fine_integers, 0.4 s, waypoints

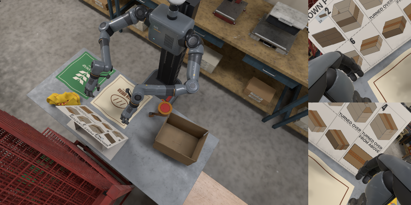R 680 -196 107, -1 1 -100, 100 0 -1, 43, tips 18 19 123, 26 77 125, 6 80 124, -16 80 121. L 685 107 106, -1 0 -100, -100 1 1, 47, tips 17 -16 124, 26 -79 125, 6 -80 125, -16 -80 121. Base. Camera 979 446 1299, -37 -19 -91, -58 81 7
67990,-19572,10735,-22161,-22059,11,4285,1756,1941,12284,2633,7746,12454,560,8006,12398,-1558,8036,12091,68534,10665,10627,22015,-22329,-118,4744,1687,-1581,12359,2647,-7903,12463,560,-8047,12460,-1556,-8027,12137,0,0,0

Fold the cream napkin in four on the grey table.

69353,-19469,5337,-22190,-22070,-32,4972,1656,1341,12384,2633,7946,12454,560,8006,12498,-1573,7996,12089,70017,9031,5178,22033,-22341,-62,5053,1713,-1300,12357,2651,-8041,12461,560,-8033,12459,-1540,-8046,12134,0,0,-1
